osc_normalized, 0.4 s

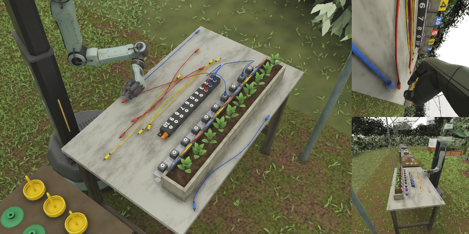R 186 -309 844, -87 -5 -50, 5 -100 3, 7, tips 19 37 148, 21 74 150, 8 52 89, -13 48 80. Base. Camera -341 -1541 2270, 36 52 -77, 83 -56 0

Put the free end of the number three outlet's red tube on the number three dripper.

[-0.003, -0.001, -0.069, 0.000, 0.000, -0.007, 0.88, 0.000, 0.000, 0.000, 0.000, 0.000, 0.000, 0.000, 0.000, 0.000, 0.000, 0.000, 0.000, 0.000, 0.000, 0.000]
